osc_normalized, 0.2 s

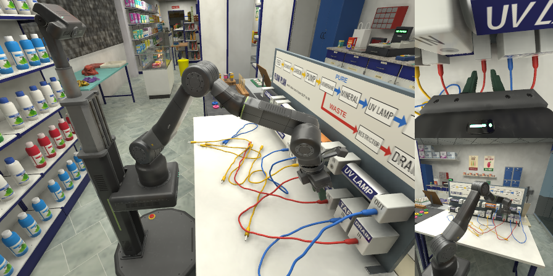R 686 -327 123, 40 0 -92, 0 -100 0, 30. Base. Camera 305 -789 635, 4 86 -51, 100 -7 -5

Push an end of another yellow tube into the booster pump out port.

[-0.048, 0.024, 0.023, 0.003, 0.017, 0.000, 0.34, 0.000, 0.000, 0.000]
